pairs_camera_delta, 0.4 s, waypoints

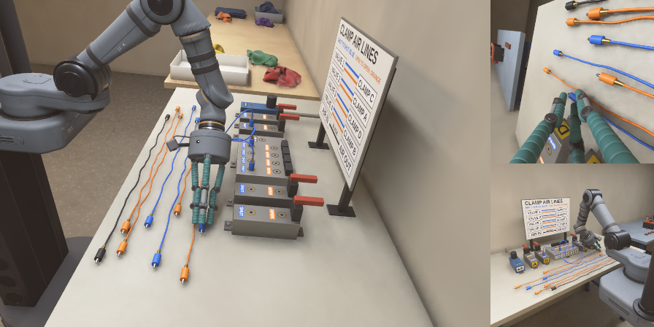R -97 126 743, -8 98 -20, -90 2 44, 23. Base. Camera 1362, 10 -83 -54

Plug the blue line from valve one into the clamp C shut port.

position x=+0 y=+3 z=+3 rotation rx=+0.3 ry=-0.1 rz=-0.3 grip=-23 | base forward=+0 left=+0 turn_left=+0.0
